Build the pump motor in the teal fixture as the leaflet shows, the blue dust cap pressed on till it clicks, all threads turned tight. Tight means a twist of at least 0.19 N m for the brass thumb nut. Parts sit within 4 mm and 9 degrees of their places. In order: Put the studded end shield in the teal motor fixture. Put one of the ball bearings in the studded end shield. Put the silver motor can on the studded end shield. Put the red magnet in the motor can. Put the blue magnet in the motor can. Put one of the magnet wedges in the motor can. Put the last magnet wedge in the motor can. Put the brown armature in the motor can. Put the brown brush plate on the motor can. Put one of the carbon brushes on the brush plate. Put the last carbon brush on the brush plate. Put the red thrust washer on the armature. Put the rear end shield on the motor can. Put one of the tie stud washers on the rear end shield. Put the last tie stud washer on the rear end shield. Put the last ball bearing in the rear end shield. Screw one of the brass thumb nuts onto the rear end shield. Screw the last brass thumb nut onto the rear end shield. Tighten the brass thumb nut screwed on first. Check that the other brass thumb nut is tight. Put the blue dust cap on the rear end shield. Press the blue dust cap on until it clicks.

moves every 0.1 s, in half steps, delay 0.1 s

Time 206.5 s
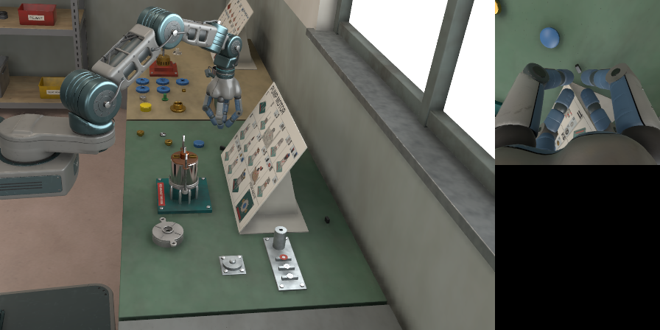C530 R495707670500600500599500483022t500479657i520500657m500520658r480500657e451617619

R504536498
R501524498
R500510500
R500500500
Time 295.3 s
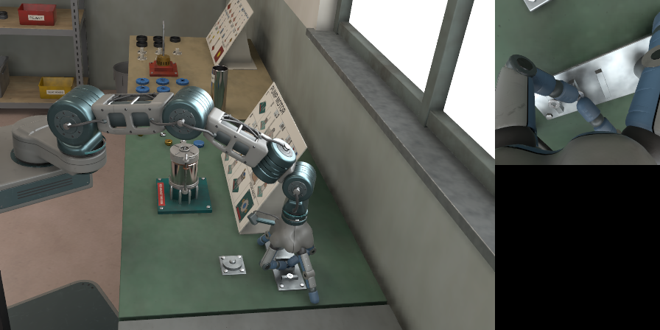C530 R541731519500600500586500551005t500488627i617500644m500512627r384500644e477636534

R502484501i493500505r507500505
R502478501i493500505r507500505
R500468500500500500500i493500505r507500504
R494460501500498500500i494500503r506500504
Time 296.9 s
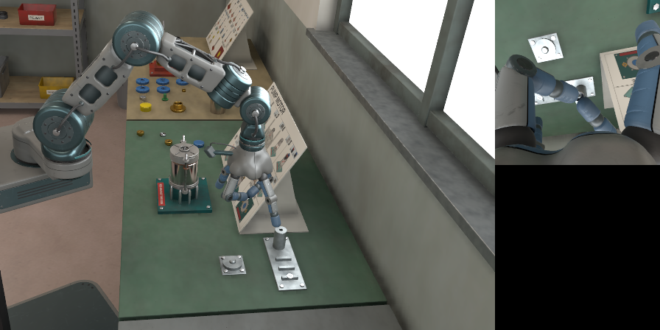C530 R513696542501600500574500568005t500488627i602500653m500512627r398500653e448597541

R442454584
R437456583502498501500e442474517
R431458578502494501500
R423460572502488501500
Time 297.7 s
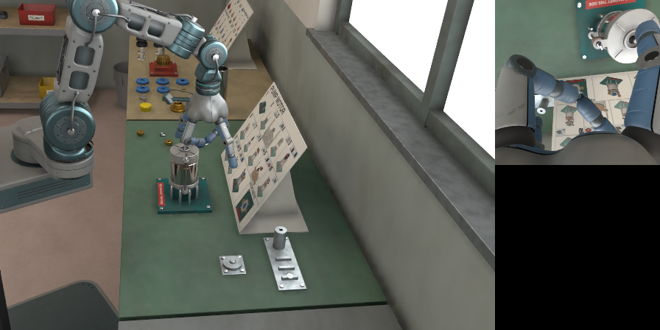C530 R483678574500600500566500575005t500488627i602500653m500512627r398500653e422585548

R456536529502486501500
R481548513
R496534505
R499512502
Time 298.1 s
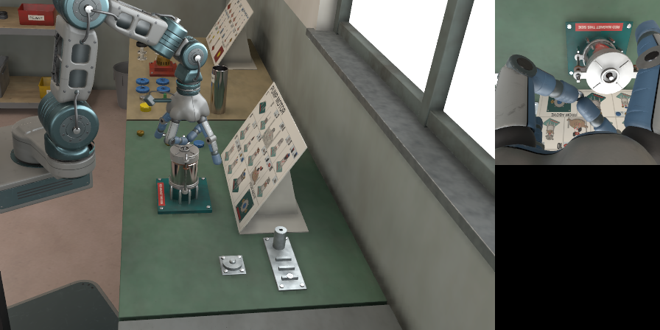C530 R473685581500600500559500581005t500488627i602500653m500512627r398500653e419584548

R500500500500498500500
hold
R500500500
R500502500
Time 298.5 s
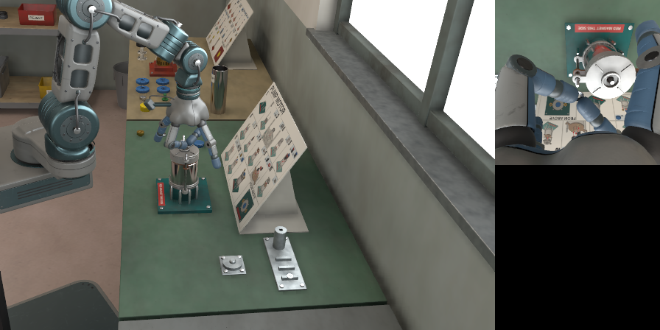C530 R473686581500600500558500582005t500488627i602500653m500512627r398500653e420584549

R500514500
R502524501
R500524500
R500518500500502500500
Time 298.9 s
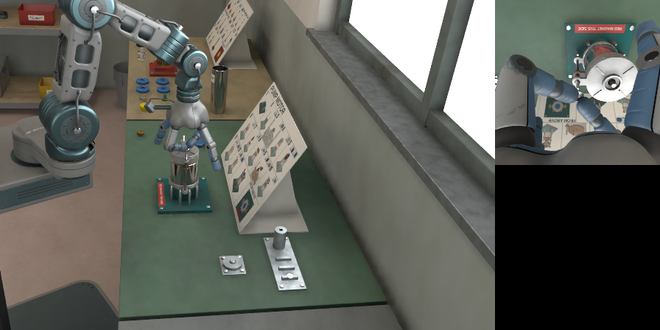C530 R473689581500600500558500582005t500488627i602500653m500512627r398500653e421585550

R501516498
R500514500
R500508500
hold
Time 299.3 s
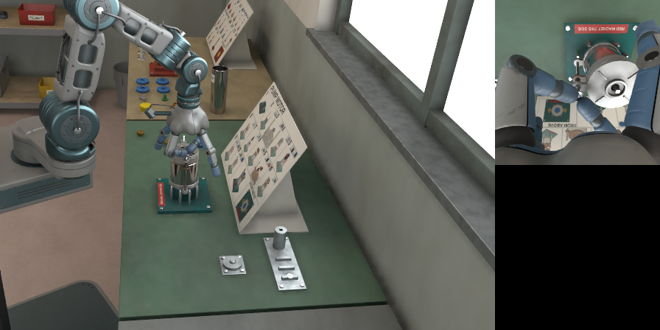C530 R473693581500600500559500581005t500488627i602500653m500512627r398500653e423585551

hold
R500514500
R500524500
R500518500
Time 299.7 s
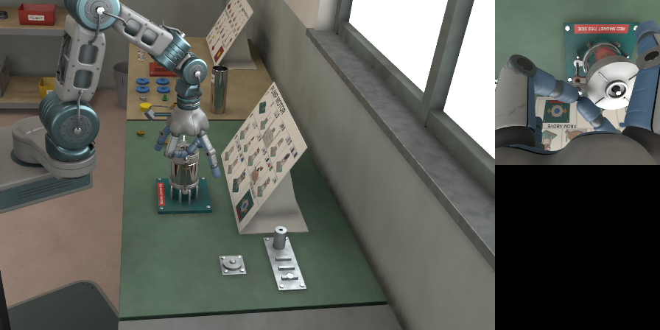C530 R473694581500600500558500581005t500488627i602500653m500512627r398500653e424585551

R500506500
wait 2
Rm500498498
Rt500500499m500499499
Rt500499500m500501500
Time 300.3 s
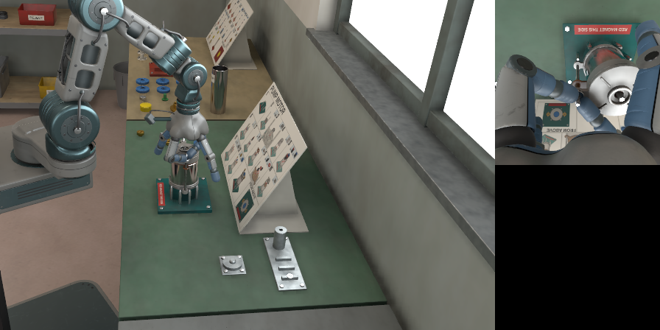C530 R473696581500600500558500581005t500488627i602500653m500512627r398500653e425586552

Rt500497500m500503500
Rt500497500
Rm500503500
hold
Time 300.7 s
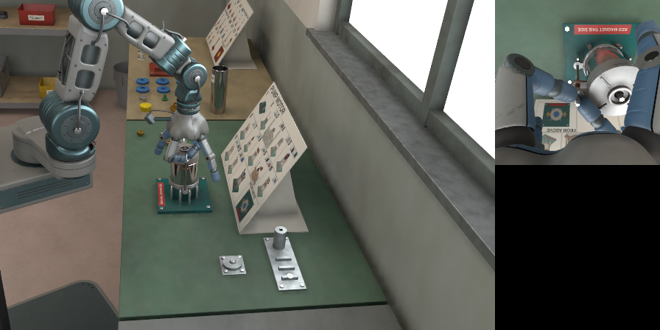C530 R473696581500600500558500581009t500486627i602500653m500514627r398500653e425586552

hold
hold
R500478500
R500456500
R504450495i510500494r489500494
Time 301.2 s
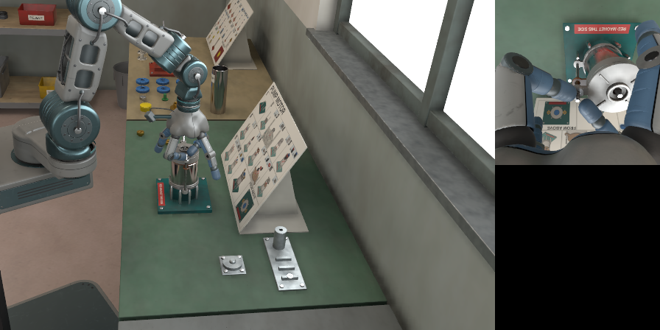C530 R473693581500600500558500581012t500485627i602500653m500516627r398500653e424586551

R511460486i516500490r484500490
R525474466500498500500i516500489r484500489
R540486445r489500491
R552504429i508500494r492500493
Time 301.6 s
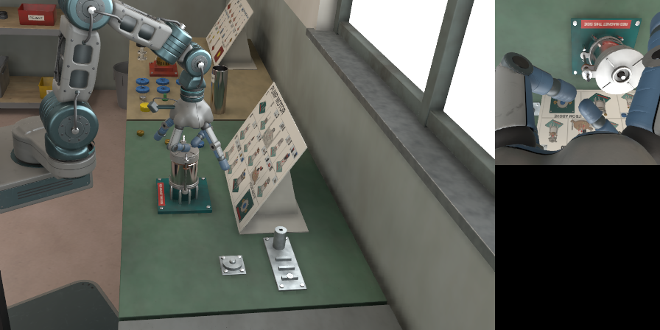C530 R477686576500600500558500582012t500485627i616500644m500516627r383500644e421585548

R562520421i504500497e541518484
R567528421500502500500i504500497r497500497
R568530419498506499500
R570532423498508499500i502500498r499500499
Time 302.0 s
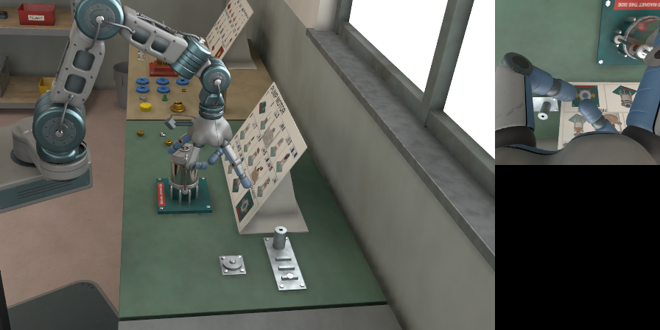C530 R490690559499600501558500581012t500485627i622500640m500516627r377500639e428588545

R573532426498510499500
R575530427500514497500i501500499
R578530429500516497500
R578532432498518499500
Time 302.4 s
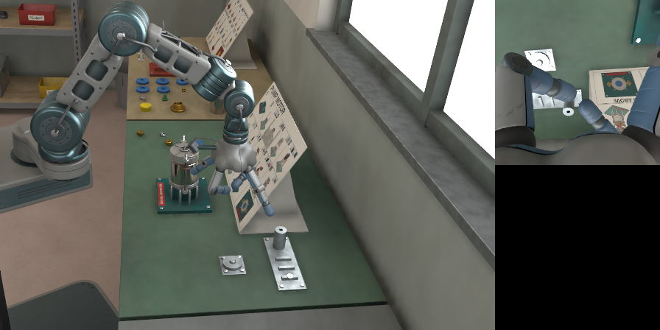C530 R506696543499600501565500576012t500485627i624500638m500516627r376500638e442594541

R580532434498520499500
R580530434498520499500
R581528432498522499500e561564475
R583528433500522497500e563572474
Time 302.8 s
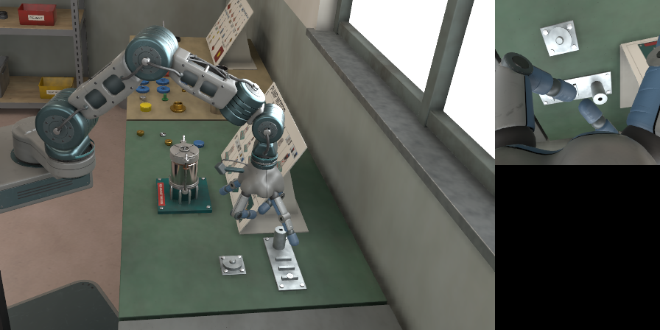C530 R523703528499600500575501566012t500485627i624500638m500516627r376500638e457605536

R581530435500522497500e562578478
R575540443498520499500e559588484
R565550452497516497500
R541560469497510497500
